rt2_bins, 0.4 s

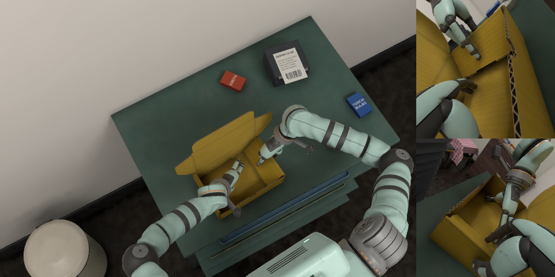R 446 -243 829, -1 -7 -100, 15 99 -7, 16, tips 13 30 103, 13 80 106, 6 37 58. L 456 -105 778, 2 -2 -100, -51 86 -2, 81, tips 13 31 89, 18 -110 90, 4 -111 91. Base. Camera 37 166 2469, 33 -16 -93, -56 -82 -5

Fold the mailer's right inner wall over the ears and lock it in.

0 128 130 125 115 131 128 209 128 128 128 128 128 128 128 128 128 128 128 132 128 128 128 0 128 128 128 128 128 128 128 128 128 128 128 128
